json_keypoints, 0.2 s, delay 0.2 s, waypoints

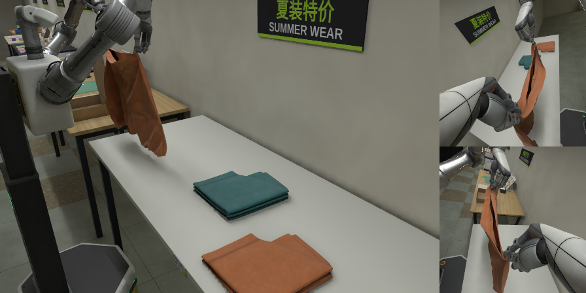R 416 -172 1347, -27 0 -96, 60 78 -17, 0, tips 21 60 129, 31 62 138, 5 46 130, -11 49 129. L 417 177 1348, -26 0 -97, -61 78 16, 0, tips 17 -40 135, 26 -53 135, 9 -55 137, -11 -51 132. Base. Camera -218 -1657 1587, 52 75 -40, 81 -58 -4
{"right": {"points": [448.5, -171.8, 1463.0, 410.3, -179.8, 1349.0, 422.4, -164.3, 1345.7], "thumb": [20.6, 60.1, 128.9], "index": [30.7, 62.3, 137.8], "middle": [5.4, 45.8, 129.8], "ring": [-11.3, 49.1, 129.1]}, "left": {"points": [447.7, 176.6, 1463.8, 410.6, 184.7, 1349.5, 422.7, 169.2, 1346.2], "thumb": [16.8, -40.5, 134.9], "index": [26.1, -53.0, 135.4], "middle": [9.3, -54.9, 136.6], "ring": [-11.4, -51.4, 131.8]}, "base": [0.0, 0.0, 0.000]}

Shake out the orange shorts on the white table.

{"right": {"points": [425.8, -172.7, 1433.0, 379.0, -180.9, 1322.4, 390.5, -165.1, 1318.1], "thumb": [22.0, 79.2, 117.1], "index": [18.5, 31.4, 124.8], "middle": [5.4, 45.4, 129.6], "ring": [-11.6, 49.8, 129.2]}, "left": {"points": [425.2, 177.0, 1433.8, 379.4, 185.3, 1322.8, 391.0, 169.6, 1318.6], "thumb": [21.5, -79.5, 115.3], "index": [18.2, -31.6, 124.6], "middle": [5.9, -41.7, 129.1], "ring": [-11.4, -52.1, 131.7]}, "base": [0.2, 0.1, 0.000]}
